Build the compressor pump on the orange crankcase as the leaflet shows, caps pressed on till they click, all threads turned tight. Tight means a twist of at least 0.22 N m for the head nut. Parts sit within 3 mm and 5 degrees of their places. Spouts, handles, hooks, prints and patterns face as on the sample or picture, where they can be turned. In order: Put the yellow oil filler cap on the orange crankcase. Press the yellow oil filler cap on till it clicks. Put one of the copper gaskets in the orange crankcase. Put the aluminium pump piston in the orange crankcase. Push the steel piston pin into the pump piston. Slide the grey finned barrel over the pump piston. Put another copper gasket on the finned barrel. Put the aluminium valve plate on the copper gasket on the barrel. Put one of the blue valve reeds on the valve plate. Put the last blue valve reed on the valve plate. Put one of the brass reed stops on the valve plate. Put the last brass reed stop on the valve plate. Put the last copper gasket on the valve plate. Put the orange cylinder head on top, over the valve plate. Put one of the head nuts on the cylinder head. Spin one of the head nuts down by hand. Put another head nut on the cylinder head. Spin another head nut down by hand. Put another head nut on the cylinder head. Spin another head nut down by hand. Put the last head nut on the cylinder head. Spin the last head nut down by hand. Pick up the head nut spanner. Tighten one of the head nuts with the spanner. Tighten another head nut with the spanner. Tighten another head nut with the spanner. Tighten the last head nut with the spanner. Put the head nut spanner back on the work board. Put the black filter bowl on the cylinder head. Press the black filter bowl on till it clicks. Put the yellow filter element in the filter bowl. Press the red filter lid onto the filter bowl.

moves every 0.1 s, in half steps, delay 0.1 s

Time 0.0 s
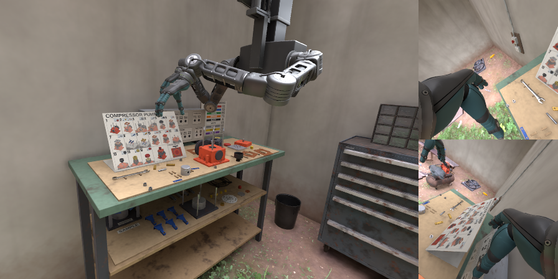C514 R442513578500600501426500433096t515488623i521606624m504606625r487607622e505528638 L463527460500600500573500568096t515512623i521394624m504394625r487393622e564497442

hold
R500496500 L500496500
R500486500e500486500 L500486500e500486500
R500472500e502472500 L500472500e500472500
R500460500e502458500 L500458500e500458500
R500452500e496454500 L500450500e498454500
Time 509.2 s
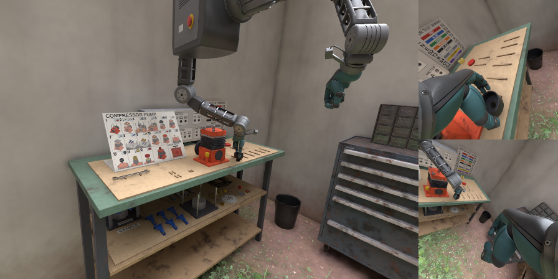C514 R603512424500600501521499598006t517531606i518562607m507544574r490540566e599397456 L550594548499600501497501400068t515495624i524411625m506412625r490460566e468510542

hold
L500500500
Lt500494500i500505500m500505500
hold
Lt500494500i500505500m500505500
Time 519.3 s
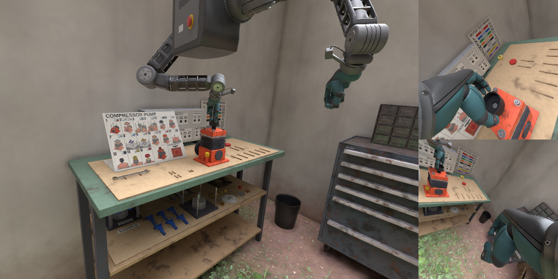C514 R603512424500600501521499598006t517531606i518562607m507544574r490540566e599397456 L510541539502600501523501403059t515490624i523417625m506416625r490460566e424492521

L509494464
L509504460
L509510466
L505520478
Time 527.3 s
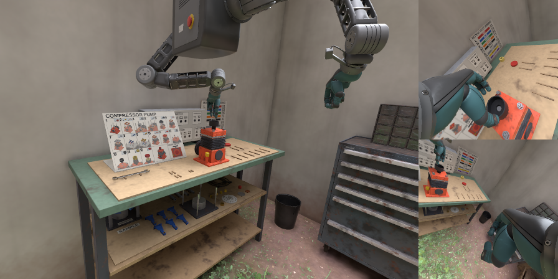C514 R604512425500600501520500598006t517531606i518562607m507544574r490540566e599397457 L509536541502600501524501403059t515490624i524416626m507416625r490460566e423491520

L502500502 B516504543
B521505556
B526505566
B529504574
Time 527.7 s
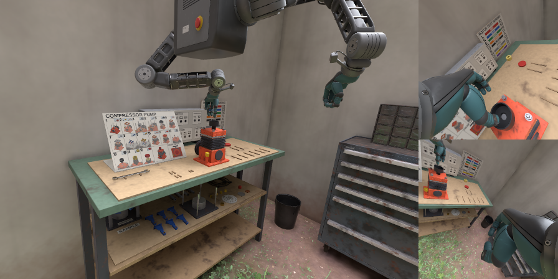C514 R614512444499600501507499600006t517531606i518562607m507544574r490540566e605397472 L506536547502600501536501407059t515490624i524416626m507416625r490460566e423491516

B531503578
B531502578
B529500575
B527498569
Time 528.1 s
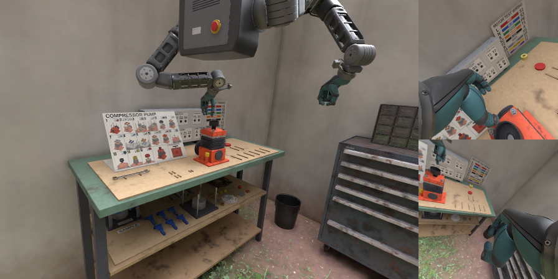C514 R628512478499600500485500599006t517531606i518562607m507544574r490540566e612397503 L500536555501600502555501417059t515490624i524416626m507416625r490460566e425491508

B523497560
B518497548
B512498534
B507499519
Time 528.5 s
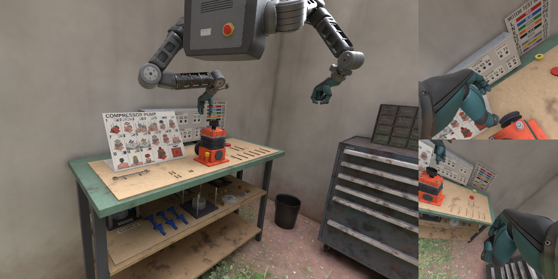C514 R635512505499600500469500595006t517531606i518562607m507544574r490540566e615397531 L495536559501600502569501427059t515490624i524416626m507416625r490460566e431491498

hold
hold
hold
hold
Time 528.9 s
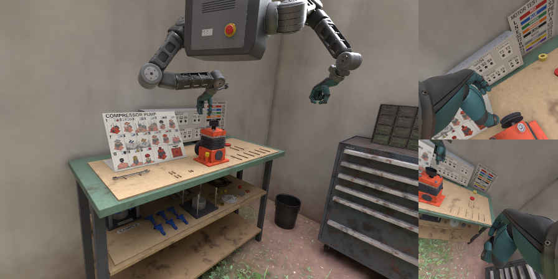C514 R635512507499600500468500595006t517531606i518562607m507544574r490540566e615397533 L495536559501600502570501428059t515490624i524416626m507416625r490460566e431491498

hold
L504504514500504500500t500497500i500501500m500502500
L507510532500510500500t500488499i500505500m500506499r500500498
L512518560500518502500t500495500i500502500m500503500r499500500
L516526580500524502500t500502500m499500500r500500501
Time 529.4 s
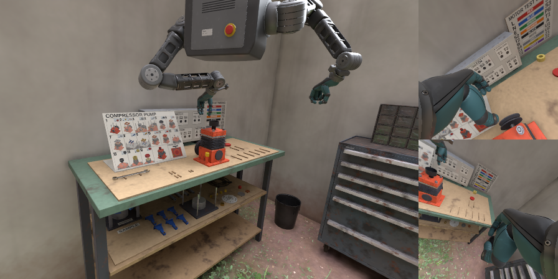C514 R635512507499600500468499595006t517531606i518562607m507544574r490540566e615397533 L495537562501600502567501426053t515486624i524418626m507419625r490460565e431493500

L519530597500528502500m500498500e506534572
L521534601500530502500
L521538605500532502500
L523542603500530500500
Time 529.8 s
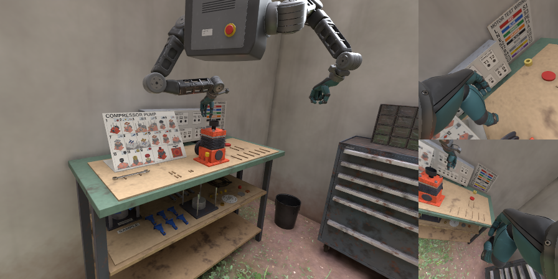C514 R635512507499600500468499595006t517531606i518562607m507544574r490540566e615397533 L500544583499600501550501413054t515488624i524419626m506419625r490460566e434500517

L521542601502530500500e502516576
L521544599502530500500e502510578
L521544599500530500500e504508578
L523546601500528498500e510506576
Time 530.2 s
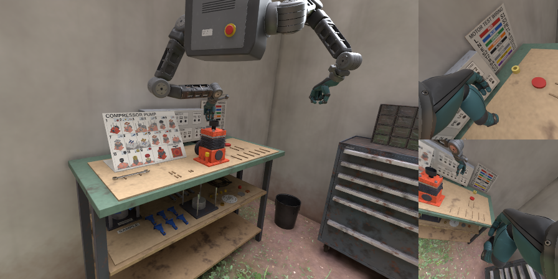C514 R635512507499600500468499595006t517531606i518562607m507544574r490540566e615397533 L504552601499600501533501406054t515488624i524419626m507419625r490460566e435503529

L523548599500530498500
L521550597500530500500
L521550597500528500500
L524552595500528500500
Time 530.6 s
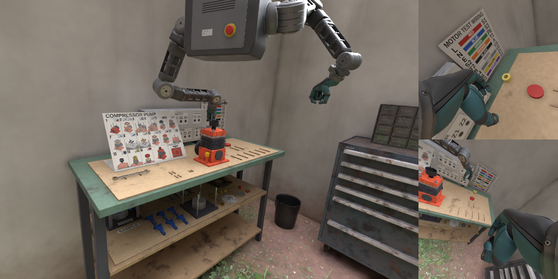C514 R635512507499600500468499595006t517531606i518562607m507544574r490540566e615398533 L508562622499600500513500401054t515488624i524419626m507419625r490460566e438504544

L522554595500528498500
L522558593500528498500
L522558593502528500500e540486575
L522558589502528500500
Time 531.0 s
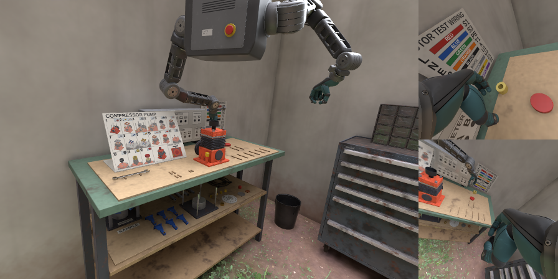C514 R635512507499600500468499595006t517531606i518562607m507544574r490540566e615397533 L513575644499600500491500400054t515488624i524419626m507419625r490460566e446502562

L520554583500526500500
L516548568500522500500
L513534548500516500500
L507520528500510500500
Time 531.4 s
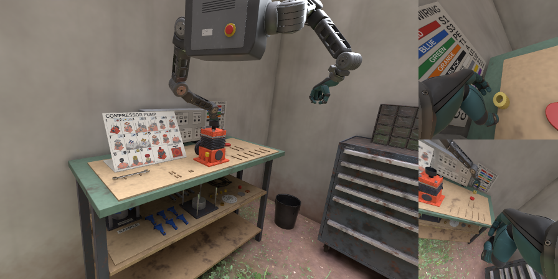C514 R635512507499600500468499595006t517531606i518562607m507544574r490540566e615397533 L517584658499600500475499403054t515488624i524419626m507419625r490460566e455500573

L504510512
hold
hold
hold
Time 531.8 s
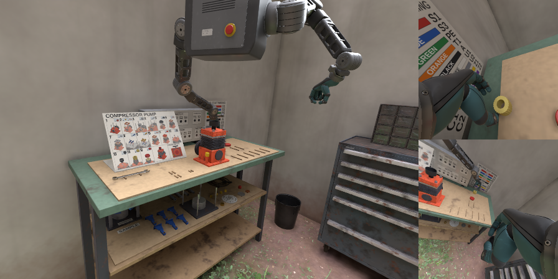C514 R635512507499600500468499595006t517531606i518562607m507544574r490540566e615397533 L518587662499600499471499404054t515488624i524419626m507419625r490460566e459498576

L508508500
L514518498
L520528497
L516532498
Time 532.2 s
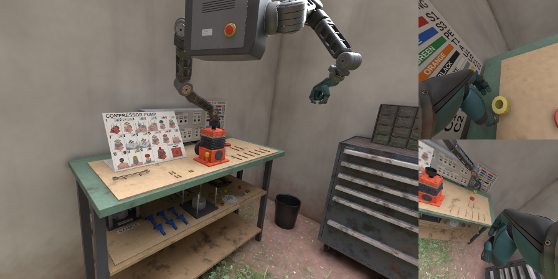C514 R635512507499600500468499595006t517531606i518562607m507544574r490540566e615397533 L519589662499600499471499404054t515488624i524419626m507419625r490460566e461498576

L510534500
L504528500
L502518500
hold
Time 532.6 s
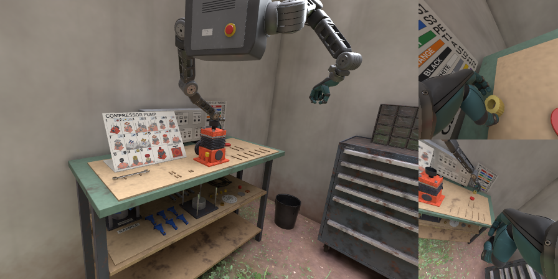C514 R635512507499600500468499595006t517531606i518562607m507544574r490540566e615397533 L522595661499600499471499404054t515488624i524419626m507419625r490460566e468498577

hold
hold
Lt500494500i500505500m500505500
hold
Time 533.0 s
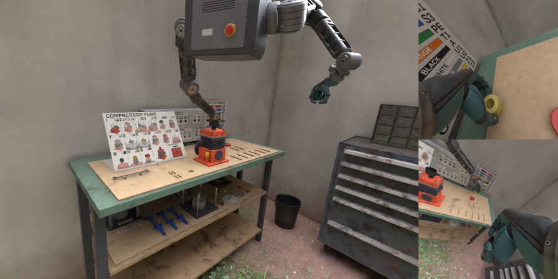C514 R635512507499600500468499595006t517531606i518562607m507544574r490540566e615397533 L522596661499600499471499404054t515488624i524419626m507419625r490460566e469498578

Li500505500m500505500
Lt500496500i500505500m500505500
Lt500496500i500506500m500505500
Li500505500m500505500
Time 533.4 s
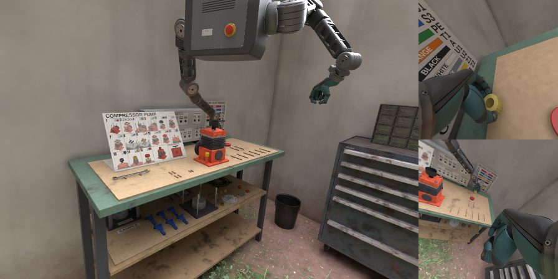C514 R635512507499600500468499595006t517531606i518562607m507544574r490540566e615397533 L522596661499600499471499404041t515482624i524426626m507426625r490460566e469498578

Lt500501500i500501500m499500500
Lt500495499i500502499m500501499r500500499
Lt501490498i499504499m500503499r500500497
hold
Lm500504499r500500497
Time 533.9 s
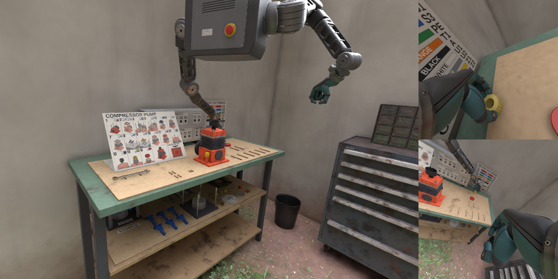C514 R635512507499600500468499595006t517531606i518562607m507544574r490540566e615397533 L522596661499600499471499404038t515481624i524428625m506427625r490460565e469498578

Lt500492499i500505499m500505499r500500497
L500498500r500500497
L500490500r500500497
L498482500
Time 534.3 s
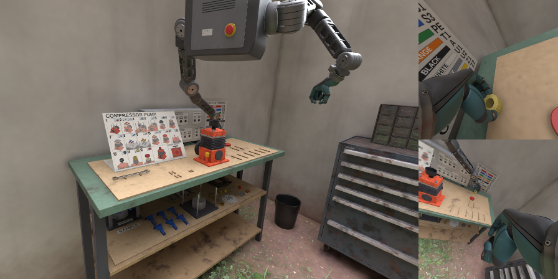C514 R635512507499600500468499595006t517531606i518562607m507544574r490540566e615397533 L522596661499600499471499404037t515480624i524428625m506428625r490460561e469498578

L498468500m500504499r500499497
L498456500
L500452498
L500454500t501491499r500499498
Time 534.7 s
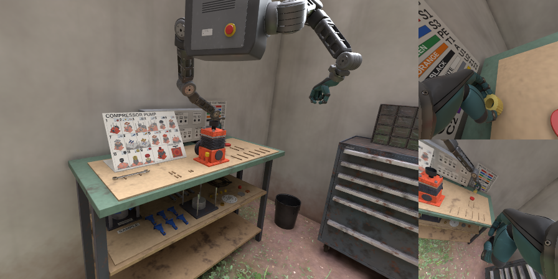C514 R635512507499600500468499595006t517531606i518562607m507544574r490540566e615397533 L521588661499600500471499404037t515480624i524428625m506428625r490459558e462499576

L500466498
L500478502
L500492500
hold
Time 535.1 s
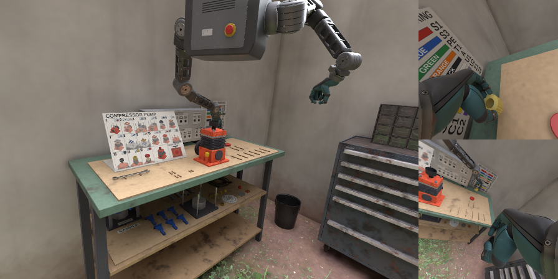C514 R635512507499600500468499595006t517531606i518562607m507544574r490540566e615397533 L521583661499600500471499404037t515480624i524428625m506428625r490458556e459499576

hold
hold
B498500497
B495501487
B490503472
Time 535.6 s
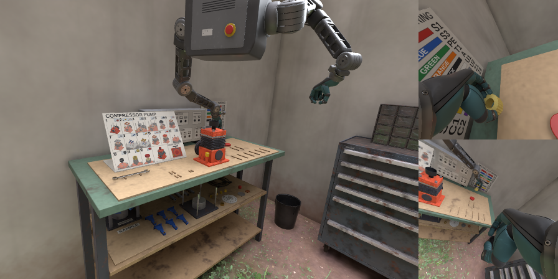C514 R635512507499600500468499595006t517531606i518562607m507544574r490540566e615397532 L522582661499600500471499404037t515480624i524428625m506428625r490458556e459498576

B484504457
B479505444
B474506434
B471505427
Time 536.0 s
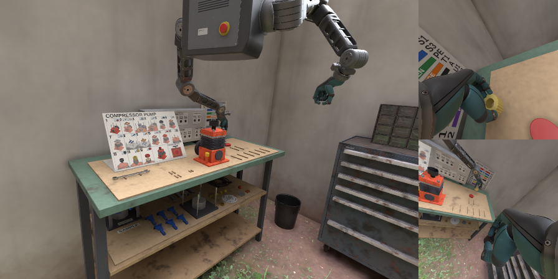C514 R632512489499600500479500598006t517531606i518562607m507544574r490540566e614397517 L536582656499600500461499408037t515480624i524428625m506428625r490458556e464498577

B469503422
L500500496500500498500 B469502421
L500498500 B470500423
B472498429
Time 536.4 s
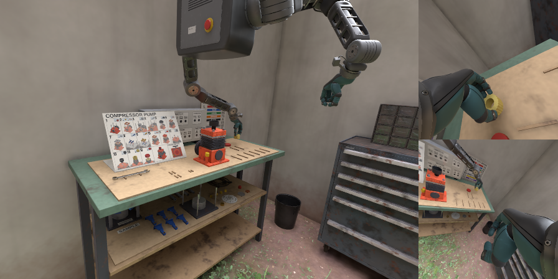C514 R618512451499600501503499600006t517531606i518562607m507544574r490540566e607397478 L565582635499600500440500420037t515480624i524428625m506428625r490458556e477499576

B476497438
B481497449
B486497462
B491498476
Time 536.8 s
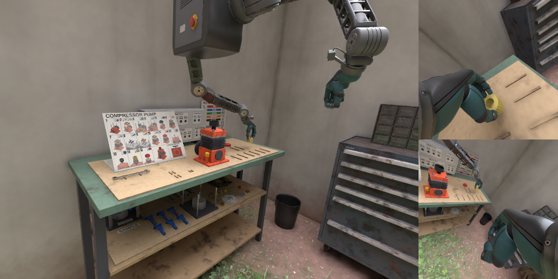C514 R606512427500600501518499598006t517531606i518562607m507544574r490540566e601397460 L581582618499600500428500430037t515480624i524428625m506428625r490458556e485499574

L500500502
hold
hold
hold
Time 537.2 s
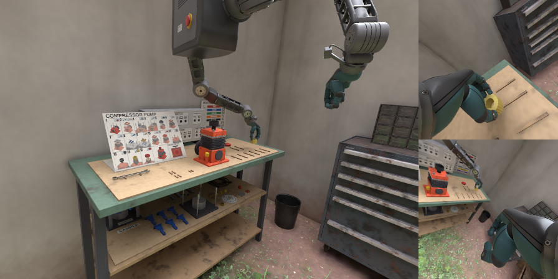C514 R602512421500600501522499597006t517531606i518562607m507544574r490540566e598397454 L586582613500600500425500434037t515480624i524428625m506428625r490458556e487499572

hold
hold
L492494496500508500500
L482488490500518500500
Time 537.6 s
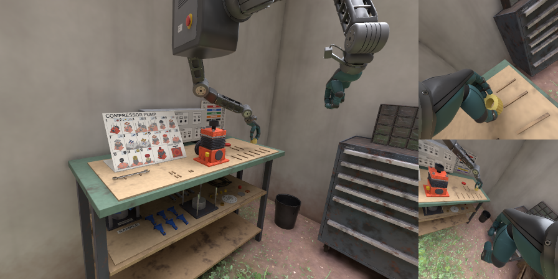C514 R602512421500600501522499598006t517531606i518562607m507544574r490540566e598397454 L586582613500600500425500434037t515480624i524428625m506428625r490458556e487499572

L468476483500534502500
L457466475500548502500
L449460469500558500500
L445460465500562500500
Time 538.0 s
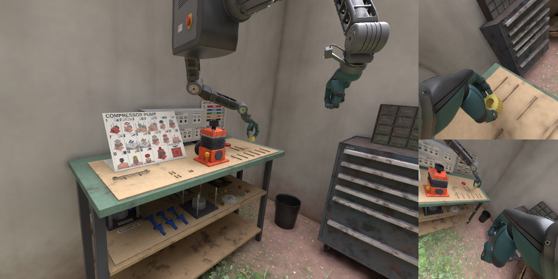C514 R602512421500600501522499598006t517531606i518562607m507544574r490540566e598397454 L579576609499600501410500456037t515480624i524428625m506428625r490458556e478496579

L449460461500562502500
L451458461500562502500
L455460457498562500500
L455460457498562500500
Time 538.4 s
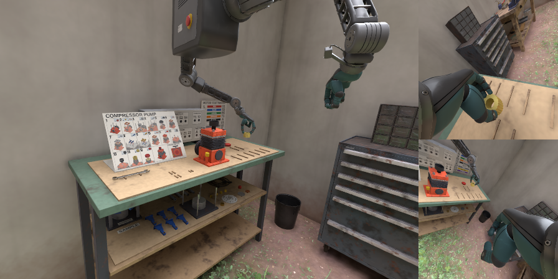C514 R602512421499600501522499598006t517531606i518562607m507544574r490540566e598397454 L569568601499600502400499498037t515480624i524428625m506428625r490458556e465484592

L457460457498562500500
L457460457498562500500
L457460457498562500500
L457460455498562500500
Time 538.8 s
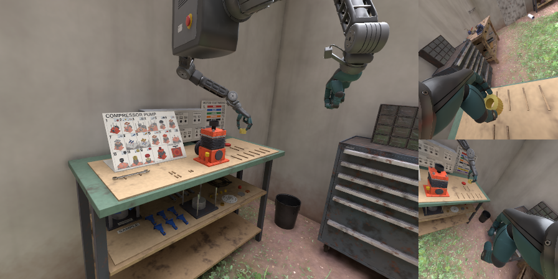C514 R602512421500600501522499598006t517531606i518562607m507544574r490540566e598397454 L561560592500600502408499540037t515480624i524428625m506428625r490458556e460472600

L457460455498562500500
L459460455498562500500
L457462457500562502500
L457462457500562502500
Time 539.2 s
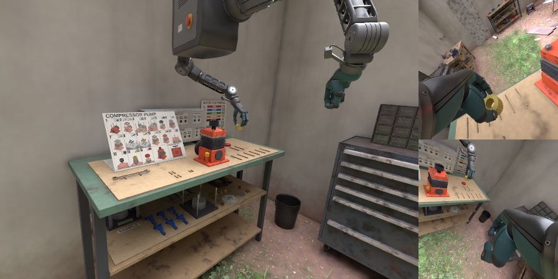C514 R602512421500600501522499598006t517531606i518562607m507544574r490540566e598397454 L552552583501600502434499575037t515480624i524428625m506428625r490458556e457467602

L457462457500562500500
L457462457498562500500
L457464459498562502500
L457464457500562502500
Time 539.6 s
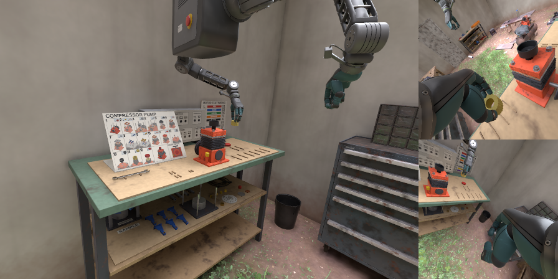C514 R602512421500600501522499598006t517531606i518562607m507544574r490540566e598397454 L543544575501600502472499596037t515480624i524428625m506428625r490458556e457464604

L459466457500560500500
L459468457500560500500
L457470459500560502500
L457468457500562502500
